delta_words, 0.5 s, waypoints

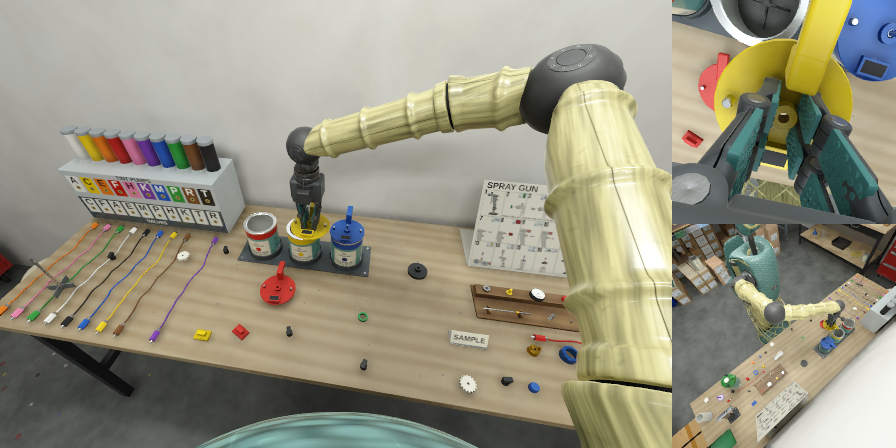R -74 565 618, 0 100 -1, 98 0 -18, 18. Base. Camera 816, 0 68 73, 100 0 0

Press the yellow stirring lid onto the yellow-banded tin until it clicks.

R left 36 down 36 away 91 tipaway 1 ccw 1 close 17 B500500500
